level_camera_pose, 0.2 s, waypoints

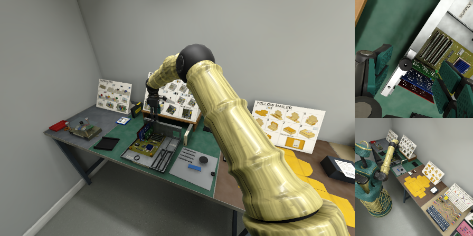R -156 531 796, 0 100 0, -8 0 -100, 71. Base. Head -10 35. Camera 726, 0 58 82, 100 0 0
R461633449500600500492500400071 B500500500 E500500

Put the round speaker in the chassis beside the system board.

R469632442499600500490500400070 E501500
